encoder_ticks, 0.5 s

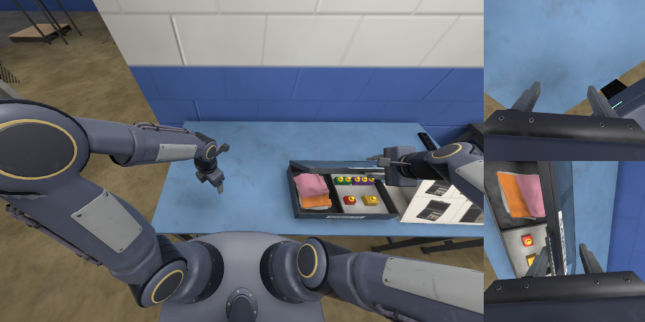R joints 13 -13 -26 116 2 39 -136, 346 -446 281, 52 -1 -85, 85 -1 52, 50. L joints -36 21 -16 122 -18 46 -11, 345 114 170, 0 0 -100, -71 -70 0, 80. Torso joints 589. Base. Head 0 54. Camera 44 -1 743, 58 0 -81, 0 -100 0
2200,1903,1756,3364,2065,2496,495,50,1641,2290,1868,3440,1844,2568,1920,80,589,0,0,2048,2048,2667

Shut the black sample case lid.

2164,1861,1635,3456,2142,2417,341,57,1641,2290,1868,3440,1844,2568,1921,80,589,0,0,2048,2047,2666
